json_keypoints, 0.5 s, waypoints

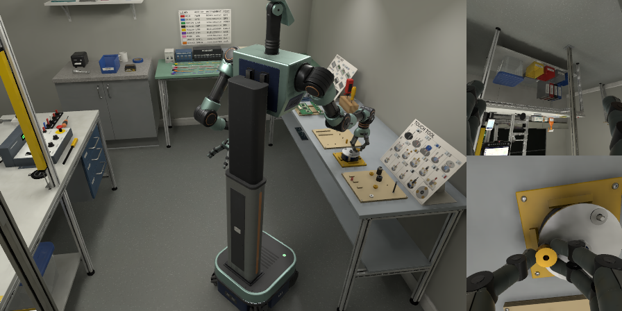R 588 -270 925, 0 0 -100, -72 69 0, 12, tips 0 -16 145, 12 15 146, -12 13 146. L -27 298 882, -76 10 -65, -14 -99 0, 126, tips 0 75 145, 12 -74 147, -12 -74 147. Base. Camera -1138 -912 1964, 60 59 -54, 69 -72 -1
{"right": {"points": [587.7, -269.9, 1045.4, 599.5, -281.3, 925.5, 576.2, -259.1, 925.4], "thumb": [0.0, -15.6, 145.4], "index": [11.5, 14.7, 146.3], "middle": [-11.5, 12.8, 145.7]}, "left": {"points": [63.4, 285.9, 959.1, -37.6, 226.1, 881.9, -17.3, 370.8, 881.5], "thumb": [0.0, 75.1, 145.5], "index": [11.5, -74.1, 146.5], "middle": [-11.5, -74.1, 146.5]}, "base": [0.0, 0.0, 0.000]}

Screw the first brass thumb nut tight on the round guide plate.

{"right": {"points": [585.4, -269.6, 1045.1, 582.3, -279.5, 925.2, 589.2, -260.7, 925.1], "thumb": [0.0, 0.4, 138.4], "index": [11.5, 3.2, 142.3], "middle": [-11.5, 2.8, 142.7]}, "left": {"points": [63.2, 286.0, 959.1, -37.8, 226.2, 881.9, -17.5, 370.8, 881.5]}, "base": [-0.1, -0.1, 0.000]}
